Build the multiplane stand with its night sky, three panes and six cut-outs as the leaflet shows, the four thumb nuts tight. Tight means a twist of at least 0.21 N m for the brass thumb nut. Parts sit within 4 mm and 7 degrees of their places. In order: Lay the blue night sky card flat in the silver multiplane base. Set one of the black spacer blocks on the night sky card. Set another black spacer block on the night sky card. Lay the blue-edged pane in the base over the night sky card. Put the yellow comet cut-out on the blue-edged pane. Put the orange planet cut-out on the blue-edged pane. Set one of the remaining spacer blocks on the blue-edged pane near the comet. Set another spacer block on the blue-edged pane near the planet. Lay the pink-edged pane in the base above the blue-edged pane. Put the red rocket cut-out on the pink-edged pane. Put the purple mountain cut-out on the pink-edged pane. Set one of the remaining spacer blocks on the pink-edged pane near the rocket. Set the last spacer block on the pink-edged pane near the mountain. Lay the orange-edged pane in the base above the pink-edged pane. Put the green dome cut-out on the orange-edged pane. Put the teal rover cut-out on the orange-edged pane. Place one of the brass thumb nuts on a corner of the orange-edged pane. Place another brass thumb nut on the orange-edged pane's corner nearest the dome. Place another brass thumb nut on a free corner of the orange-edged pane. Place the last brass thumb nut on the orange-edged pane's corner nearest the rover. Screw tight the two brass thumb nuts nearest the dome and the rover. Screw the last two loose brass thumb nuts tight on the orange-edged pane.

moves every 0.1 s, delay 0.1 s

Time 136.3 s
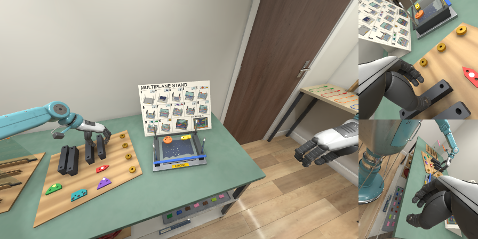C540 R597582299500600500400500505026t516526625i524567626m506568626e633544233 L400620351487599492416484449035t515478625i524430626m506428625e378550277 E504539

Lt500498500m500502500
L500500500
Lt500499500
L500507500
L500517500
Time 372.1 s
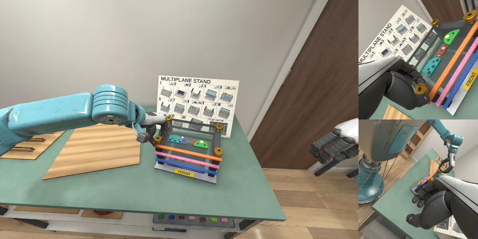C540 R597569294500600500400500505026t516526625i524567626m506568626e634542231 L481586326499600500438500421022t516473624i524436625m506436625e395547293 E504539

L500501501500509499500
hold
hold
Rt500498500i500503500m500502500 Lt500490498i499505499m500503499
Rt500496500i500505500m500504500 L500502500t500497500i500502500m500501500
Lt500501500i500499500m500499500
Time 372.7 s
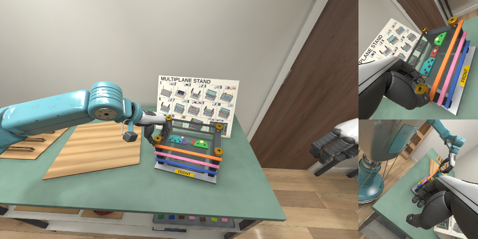C540 R597569294500600500400500505029t515525625i524568626m506569626e634542231 L481586326500600501428501431023t516474625i524436625m506436625e393548291 E504539

Lt500501500m500498500
Lt500501500i500498500m500498500
Lt500502500i500497500m500497500
hold
hold
Li500498500m500499500
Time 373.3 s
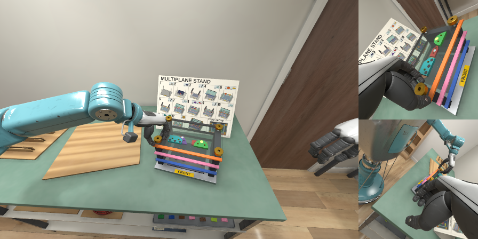C540 R597569294500600500400500505035t515522625i524572626m506572626e634542230 L481586325500600501428501431030t516477625i524432625m506432625e392548291 E504539

L500500500500498500500t499499499m500499500
L500500500500495500500
L500500500500487500500t499499500m500499500
L500500500500477500500
L500500500500467500500e518496513
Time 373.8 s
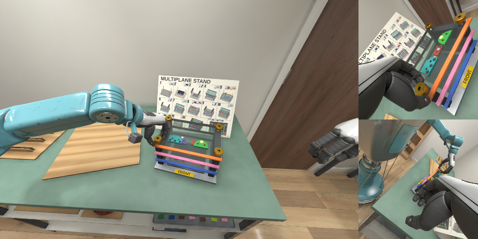C540 R597569294500600500400500505035t515522625i524572626m506572626e634542230 L480586326500600500438500421030t515476624i524431625m506431625e393548291 E504539

R498500501500499500500 L500500501500459501500
R488502503500493500500 L500499501500456500500
R476504506500485500500 L500500500500455500500e538496520
R464506509500478500500 L500500500500455500500e540483518
R456507512500474500500 L501500500500455500500e540470515
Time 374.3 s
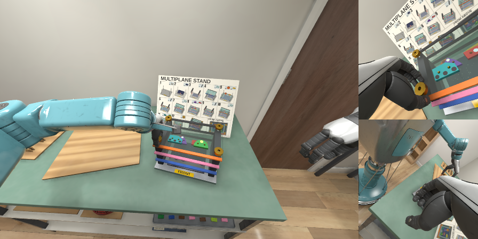C540 R589570296500600500401500490035t515522625i524572626m506572626e633543236 L480586325500600500511500401030t515476625i524431625m506430625e408546300 E504539

R453508513500472500500 L500500500500455500500e539465511
R452508512500471500500 L500500500500455501500e538464507
R452507512500471500500 L500500500500455500500e538466503
R452507512500471501500 L500499500500456500500e534471500
R452508512500471501500 L500499500500463500500e528477498
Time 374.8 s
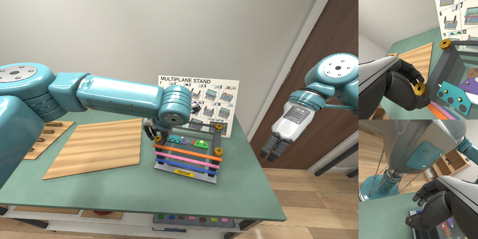C540 R564574303500600500420500440035t515522625i524572626m506572626e621547263 L480586325500600500581500441030t515476625i524431625m506430625e428529305 E504539

R452507512500471500500e456497543 L500499500500472500500e520482496
R452507512501472500500e455485538 L500500500500484500500
R453507511501473500500e453478533
R460506510500476500500e455481526
R470505508500482501500e464486518
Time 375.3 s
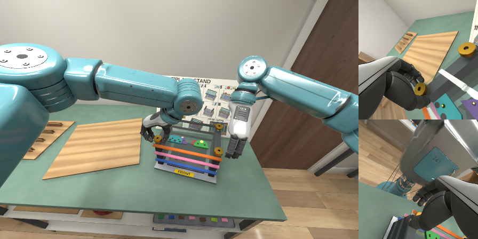C540 R539578309500600500461500408035t515522625i524572626m506572626e597543286 L480586325499600500596500473030t515476625i524431625m506430625e437522304 E504539

R484503504501490501500
hold
R500500500500500500500
hold
R500500500
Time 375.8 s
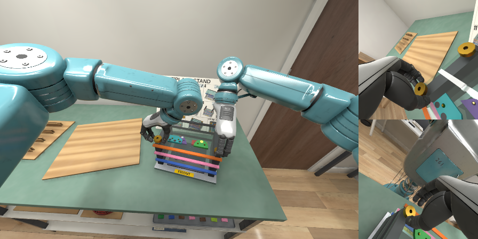C540 R532579311500600500473500404035t515522625i524572626m506572626e587539291 L480586325500600500596500473030t515476625i524431625m506430625e437522304 E504539

hold
R500504500
R500509500
R500512500
R501511501
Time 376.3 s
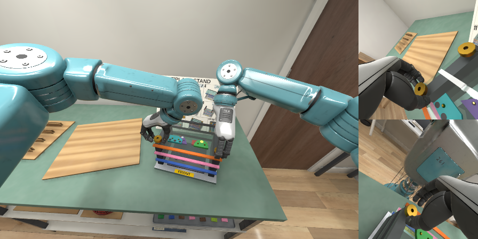C540 R532582311500600500473500404035t515522625i524572626m506572626e588540291 L480586325500600500596500473030t515476625i524431625m506430625e437522304 E504539

R501506500
R500502500
hold
hold
hold
Rt500505500i500496500m500496500 L500498500t500497500i499502500m500502500e501493498
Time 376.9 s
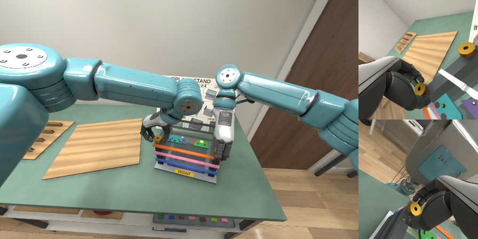C540 R533584311500600500473500404035t515522625i524572626m506572626e588542290 L480586325500600500596500473030t515476625i524431625m506430625e437522304 E504539

Rt500507500i500494500m500494500 L500497500t500494500i499504500m500504500e500490497
Ri500494500m500494500 L500496500i500504500e501491498
R500501500500501500500t500506500i500494500m500494500 L500497501500501500500t500500499i500504500m500504500e501489496
R500500500500508500500t500500499m500499499e506499498 L499497501500508500500t500501499i500499500m500501500e500483494
R500500500500518500500t500505498i500497499m500497498 L500498500500518500500t501493499i500501500e494482493
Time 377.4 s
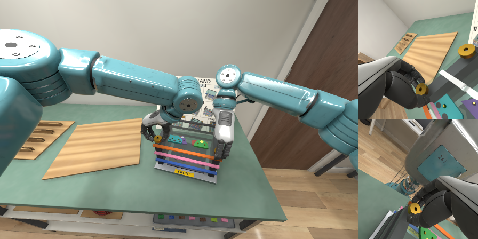C540 R533584311500600500471500404024t515527625i524566626m506566626e588541290 L480584325500600500596500471025t515475625i524435625m506434625e438517302 E504539

R500500500501532500500t501510497i499496498m500495497 L500499500500532499500t501487498i499503499m500502499
R500501501500545500500t501514497i499495498m500493498 L500501500500544500500
R500500501500550500500t501512497m500494498e539498476 L499500501500550500500m500504499
R500500501500551500500t501512497i499494498m500493498 L499500501500551500500t500488497i500504499
R499500501500551501500 L499500501500551500500t500487496m500505498
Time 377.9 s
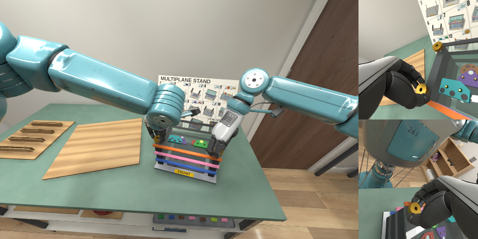C540 R533584311501600500415501447023t515528624i524566625m506567626e602542283 L480584326500600500553500415023t516473625i523435625m506434625e428512300 E504539

R500500501500551501500e532492471 L500501501500551500500
R500500502500549501500 L499501501500549499500t499487497
R500500502500547500500 L499500501500547499500
R500500502500545500500 L500500502500545500500e465511484
R500500501500544500500 L500501502500544500500
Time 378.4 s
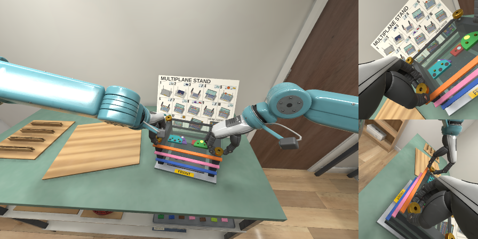C540 R533584311501600500406501534023t516528624i525565625m506566625e617537269 L481584325499600500466500406022t516472625i524435625m506434625e403516293 E504539

R500500501501542500500 L500501502500542499500
R500500502501540501500e494501506 L500501502500540499500
R501500502500539501500 L500500502500539499500
R501500502500538501500 L500500502500538499500e498512502
R500500502500537500500 L500500502500537499500
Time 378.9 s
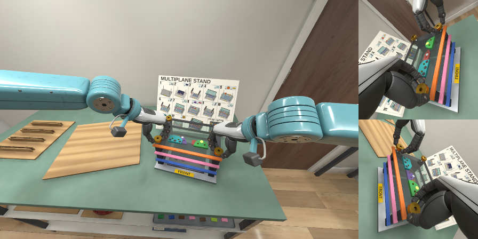C540 R532585311500600500455500589023t516528624i524565625m506565625e616534270 L480584325499600500410500455022t516472625i524435625m506434625e393521288 E504539

R501500502500538500500 L501501502500537500500
R501500502500543500500e465487527 L501501502499542500500
R501500502500548499500 L501501501499548500500
R501500502499551499500e452478526 L501501501499551499500e531517522
R501500501499551500500e449464518 L501501501499551500500t498489497i499505499
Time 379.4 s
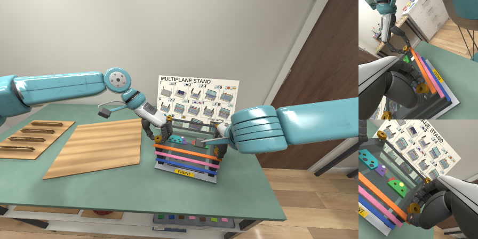C540 R532585311499600500531500595023t516527624i524565625m506565625e601530283 L480585326500600501405499532022t516471625i524434625m506434625e399532295 E504539

R501500501500551499500e448454509 L501500500500551500500
R501500501500552499500e449455502 L501500500500552500500
R502500500500553499500e452463498 L501501500499552500500
R502500500499551500500 L501501500499550501500
R501499500499543500500 L501500500500542501500
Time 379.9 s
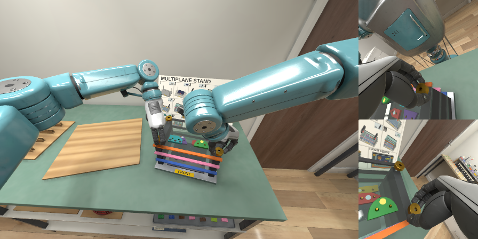C540 R533585311500600501595500530023t515527624i524564625m506565625e574510287 L480585326501600500471500596022t515471625i524434625m506434625e422535304 E504539

R501500500499532500500e486500502 L502500500500532501500e527494503
R501500500500518499500t502513497i499496499m500495498 L501500499499518500500
R501499500500507500500 L501500499499507500500
hold
hold
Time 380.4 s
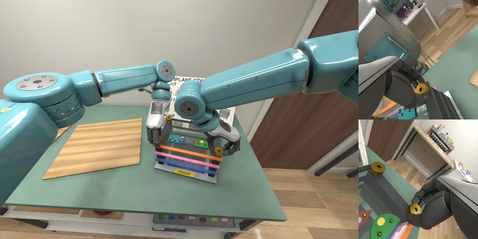C540 R533585311500600501600500491023t514527624i524564625m506565625e568510288 L480584326500600500510500600022t515472625i524435625m506434625e433534306 E504539

Rt502508499i499498500m500497499 Lt500494498i500503499m500503499
Rt500501500i500499500m500499500 Lt500499500i500501500m500501500
Rt500499500i500501500m500501500 Lt500501500i500499500m500499500
Rt500499500i500502500m500502500 Lt500501500i500498500m500498500
Rt500499500i500503500m500503500 Lt499501500i500497500m500497500
Rt500499500m500503500 Lt499502500i500497500m500497500
Lt499502500m500499500
Rt501499499
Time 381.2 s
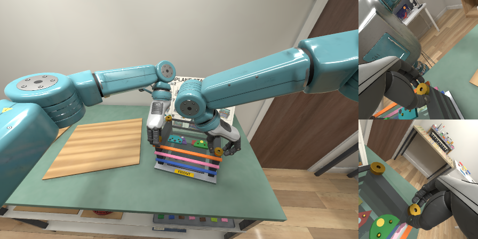C540 R533584311500600500600500491029t514523625i524567625m506568626e568510288 L481584325500600500510500599029t515475625i524432625m506431625e433534306 E504539

Lt500502500
Lt500501500
R500501500500499500500t500501500i500501500m500501500 L500500500500499500500
R500500500500496500500i500502500 L500500500500496500500
R500500499500489500500 L500500500500489500500
R500500500500478500500 L500500500500478500500
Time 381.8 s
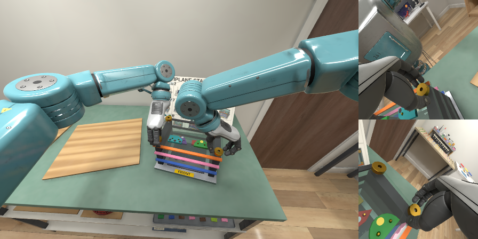C540 R533584311500600500600500495031t515523624i524569625m506570626e568510288 L481585325500600499505501600031t515477625i524431625m506431625e433534306 E504539

R500500500500466500500e510491494 L499500500501466500500e472498496
R499500500500455500500 L500500500501455500500
R500500500500449500500 L500499500500448500500e453497487
R500500500500447500500 L500500500499446499500
R500499500500447500500e541497484 L500500501500446499500e453492479
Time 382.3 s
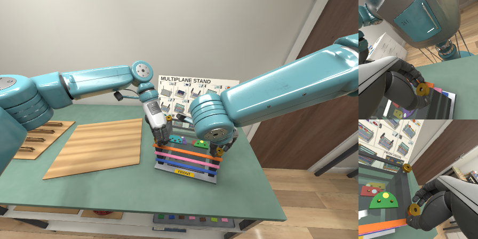C540 R533585311500600500576500565031t515523624i524569625m506570626e576506285 L481585325499600500435499576031t515477625i524430625m506431625e417534303 E504539

R500499500500446500500 L500500500500446500500
R501500499500448500500t500501500e549507478 L500499499500448499500e465483478
R501501500500453500500 L501500500500452499500
R500500501500457500500 L500500501500456500500e486469481
R500500500500461500500 L500500500500461500500
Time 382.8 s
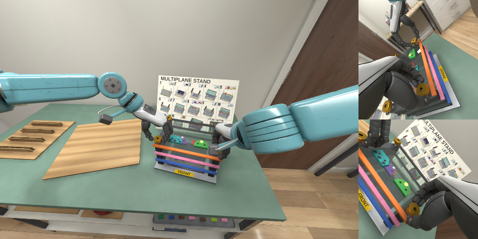C540 R532585311500600500491500600031t515524624i524569625m506570626e600508274 L481585326499600500400499492031t515477625i524430625m506431625e396527292 E504539

R501500500500466501500e524508482 L500499500500466499500
R500500500500468500500e514499485 L500499500500468499500e505473492
R500500500500468500500 L500500500500468500500e504489498
R500500500500468500500 L500500500500467500500e504500503
R500500502500468500500e509515499 L500500501500466500500
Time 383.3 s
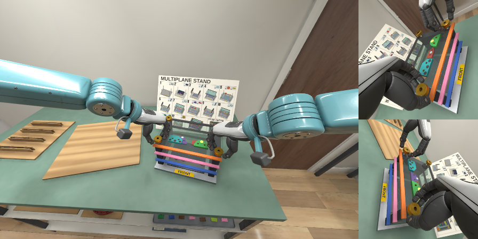C540 R533585311500600500434500575031t515524624i524569625m506570626e611511266 L480585325499600500424499435031t515477625i524430625m506431625e397513287 E504539

R500500501500466500500e513532504 L501499501500466499500
R501501500500464500500e511543509 L501499501501464499500
R500500500500462500500e504545513 L500500501500462500500
R500501500500458500500 L500500501500458500500
R500501500500452500500 L500500501500452500500
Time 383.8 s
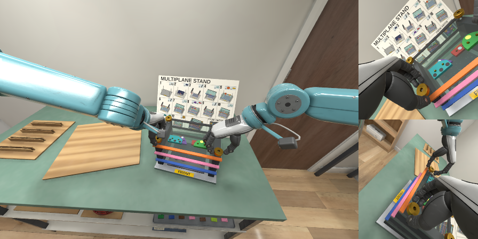C540 R532585311500600500402500519031t515524624i524569625m506570626e615528268 L480585326500600500482500402031t515477625i524430625m506431625e406510291 E504539

R500500499500447500500 L500500500500448500500e549493514
R500500499500445500500 L500501500500446500500
R500500500501445500500 L500500500500446500500
R499500500501446500500e458503527 L500500499500446500500e541505507
R499500500500451499500e460495522 L500500499500451500500
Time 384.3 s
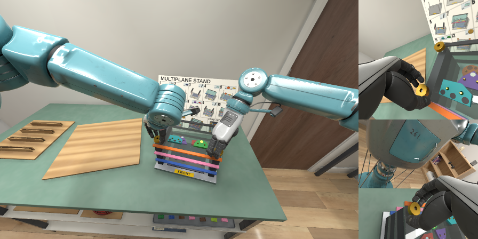C540 R532584311499600500430499429031t515524624i524569625m506570626e601537283 L480585326500600500571500430031t515477625i524430625m506431625e430508298 E504539

R500500500500462499500 L500500499500462500500
R500500500501475499500 L500500500500475500500
R500501500501488499500 L501500500500489500500
hold
R501500500
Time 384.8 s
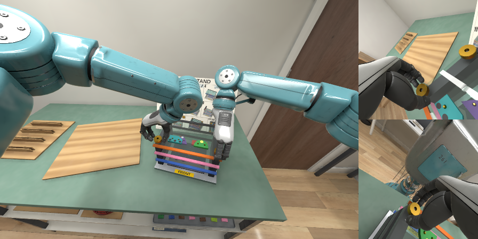C540 R532585311500600500473500404031t515524624i524569625m506570626e588536290 L480585325500600500596500473031t515477625i524430625m506431625e441511300 E504539

hold
Rt500505500i500496500m500494499 Lt501493500i500505500m500504500
hold
Ri500496500m500495500 Lt500493500i500505500m500504500
Rt500499500i500496500m500501500 L499500501t500498499i499501500m501500500
Rt500501500i499500500m500499500 Lt500493498i499503499m500502499
Rt501506498i499498499m500496498 Lt501488497i499504499m500504499
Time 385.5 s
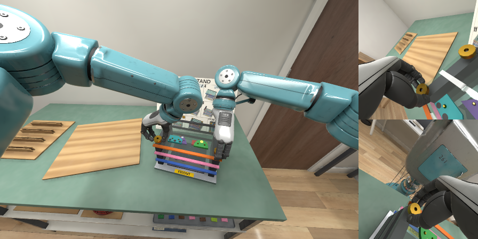C540 R533584311500600500473500404025t515526625i524565626m507568626e588536290 L480585326500600500596500473025t515474625i524434626m506433625e441511300 E504539

Rt501510498i499497499m500494498 Lt501485496i499505498m500505498
hold
Rt500507498
hold
R500500500500504500500 L499500500500503501500
R500500500500512500500e509497496 L499500500500511501500
R500500500500523500500 L499500501500524500500
R499500500500537500500 L499500501500538500500
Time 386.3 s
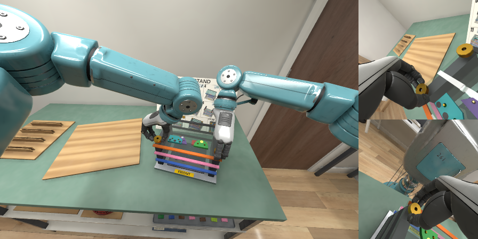C540 R533585311500600500465500406023t514528624i524565625m507567625e589536289 L480585326500600500594500466023t515473625i523435625m507434625e440511300 E504539

R499500501500547500500t502509498i500497499e537497478 L499500501500547500500e469491493
R500500501500551501500i499496499m499494498 L499500501500551500500
R500500501500551501500t502510498e537493471 L499500501500552500500e457497490
R500500502500551500500t501511498i499495499m499493498 L499500501500552500500
R500500502500549500500t501510498 L499500501500550500500e451505486
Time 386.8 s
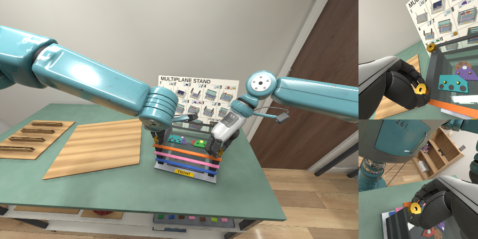C540 R533585311500600500407500462023t515528624i524565625m506567625e607534278 L481585326500600500538500408023t515473625i523435625m507434625e423508297 E504539

R500500502501546500500m500494498e520483476 L499500501500547500500
R500500502501543500500 L500500501500544500500
R500500502500540501500e503472486 L499500501500541499500
R500500502500538501500 L499500502500538499500
R500500501500536499500e498488498 L500500501500537500500
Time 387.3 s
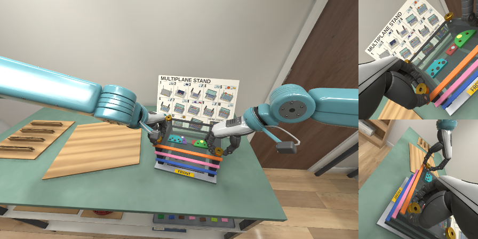C540 R532585311500600499410500544022t516528624i524565625m506566625e616524266 L481585325500600499456499410023t516473625i523435625m507434625e402512290 E504539

R500501501500536499500e498508506 L500501501500536500500
R501500502500536500500e497514510 L500500502501536499500
R501500502501537500500 L500500502501536499500e490528504
R501500502501538500500t499511497 L500500502500538500500
R501500502500539500500 L500500502500540500500
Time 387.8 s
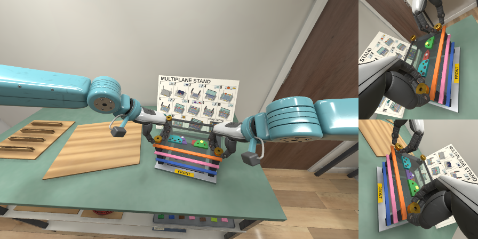C540 R532585311500600500457500590022t516528624i524565625m506566625e613524270 L480585326499600500410500456023t516473624i523435625m507434625e394520288 E504539

R501500502500543500500 L501500501500543499500t498488497i500506499
R501500502500548500500e456488528 L501500501500548499500
R501500502500551500500e452483525 L501500501500551500500
R502500502500552499500 L501500501500552500500
R502501501499552499500e454484515 L501500500499552500500
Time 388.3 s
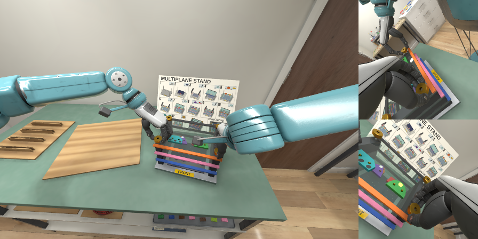C540 R532585311499600500537500593022t514527624i524564625m506565625e595518283 L480585326500600501407499537023t516472624i525434625m507434625e402533297 E504539

R502501501499551499500e453474506 L501500500499552500500e547505519
R502500500500551499500e458478503 L501500500500552500500
R502500500500552500500 L501500500500552500500
R502500500499545500500 L501500500500545500500e539499508
R501501499499534500500t503512497i499498499m500497499e485499502 L502500500500535501500
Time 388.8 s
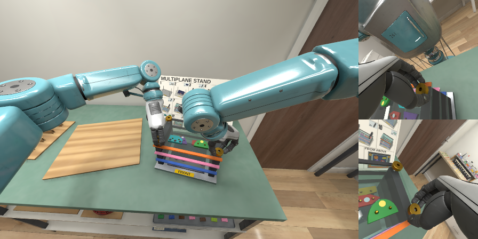C540 R533585311500600501597500524022t513527624i524564625m506565625e573511288 L480585326501600500476500597023t515472624i524435625m507433625e425536305 E504539

R501500499499521500500e485488497 L501500500500521501500e518493501
R501500500499509500500
L501500499500502500500
hold
Lt501489497i499505499m499505498
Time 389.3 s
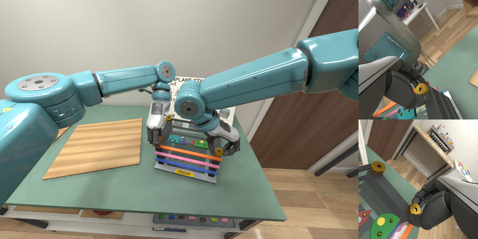C540 R533585311500600500600500491023t514527624i523564625m506565625e567509288 L480585326500600500510500600023t515472624i524435625m507433625e434534306 E504539

Rt501505499i500499500m500498500 Lt500495499i500502499m500502499
Rt500499500i500501500m500501500 Lt499500500i500499500m500499500
Rt500499500 Lt500501500
Rt500499500i500502500m500502500 Lt500501500i500498500m500498500
Rt500499500i500503500m500503500 Lt500502500i500497500m500497500
Lm500498500
Rt501499500
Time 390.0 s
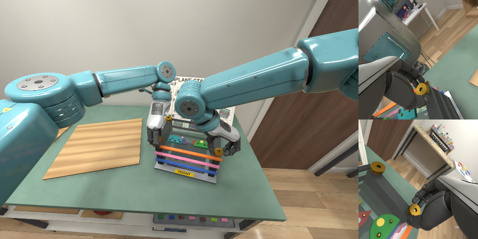C540 R533585311500600500600500491028t513524624i523566625m506568625e567509288 L480585325500600500510500600028t515475625i525432625m507431625e433534306 E504539

Lt500501500i500499500m500501500
R500500500500498500500 L500500500500498500500
R500500500500495500500 L500500500500495500500i499500500m500500501
R500500500500486500500 L500500501500486500500i499500500m500499500
R500500500500475500500 L500500501501475500500
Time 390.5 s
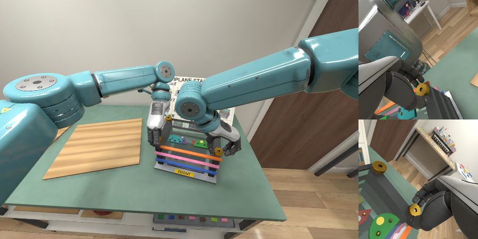C540 R533585311500600500600500497030t514523624i523568625m506569625e567509288 L481585325500600500504500600031t515476625i524430625m507431625e433534306 E504539

R500500500500462500500 L499500500501462500500e469499496
R499500500500452500500t499501500 L500500499500452500500
R500499499500448500500e529490488 L500499500500447499500e452497487
R500499500500447501500 L500500500500446499500
R500500500500447501500e543499483 L500500500500446499500e454491478
